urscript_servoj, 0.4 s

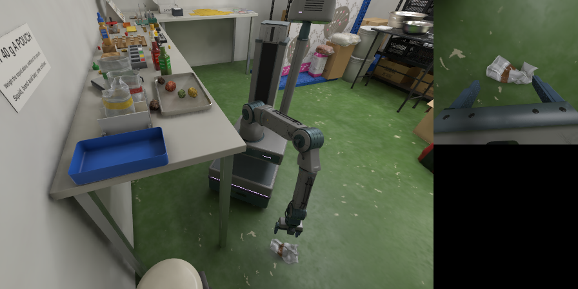R joints -51 73 -10 92 35 18 0, 430 344 166, 0 1 -100, -24 97 1, 100. Torso joints 85. Base. Camera 1029 191 1236, -69 -30 -66, -40 92 0
servoj([-0.8843, 1.2710, -0.1802, 1.6095, 0.6114, 0.3139, -0.0003])
rq_move(24)
set_torso([0.085])
set_base([0.000, 0.000, 0.0000])

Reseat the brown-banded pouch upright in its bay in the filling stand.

servoj([-0.7919, 1.2629, -0.0723, 1.6912, 0.5791, 0.0996, -0.1319])
rq_move(116)
set_base([0.000, 0.000, 0.0003])
